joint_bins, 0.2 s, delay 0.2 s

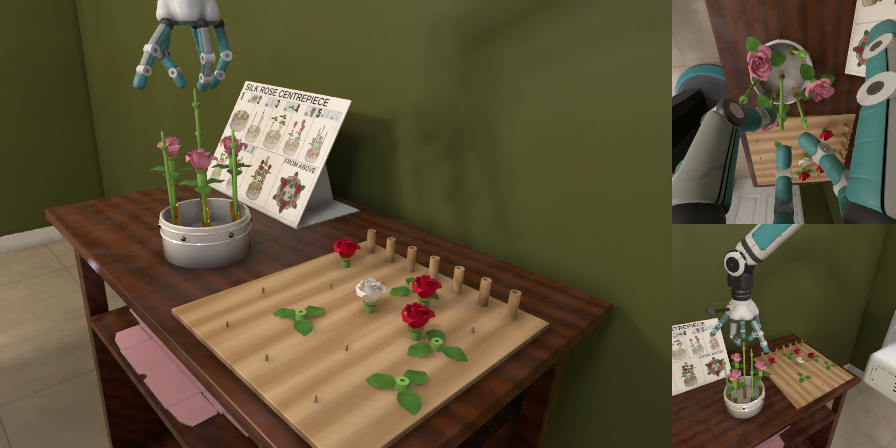R joints -36 37 92 -2 49 94, 543 339 321, 3 -1 -100, 55 -84 3, 34, tips 0 -26 147, 105 -34 136, 14 20 147, -14 19 147, -105 -34 135. Torso joints 839. Base. Camera 135 -471 418, 63 69 -37, 75 -66 3

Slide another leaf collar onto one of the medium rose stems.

142 118 150 128 115 83 62 128 128 128 128 128 128 128 128 128 128 128 128 127 128 127 128 128 128 128
